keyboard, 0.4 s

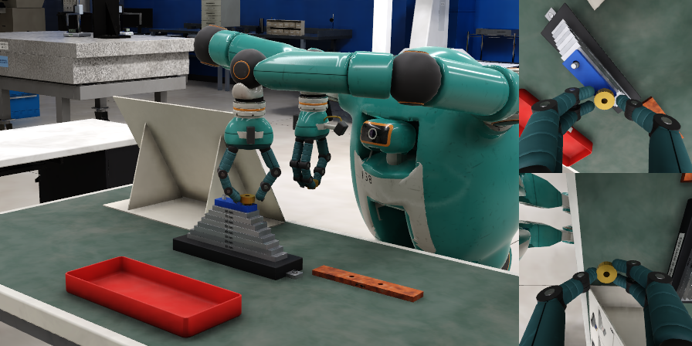R 114 372 1651, 1 100 1, -61 1 -79, 18, tips 0 -18 145, 12 17 146, -12 17 146. L -18 361 1481, -1 100 0, 99 1 11, 29, tips 0 23 144, 12 -23 146, -12 -23 146. Base. Camera 499, 0 21 98, 100 -1 0

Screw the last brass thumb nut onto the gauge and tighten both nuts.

R> a5 r24 s3 q1 x15 index 0 -1 0 L> d17 r40 s14 q12 z10 thumb 0 2 1 index 0 -1 1 middle 0 -1 0
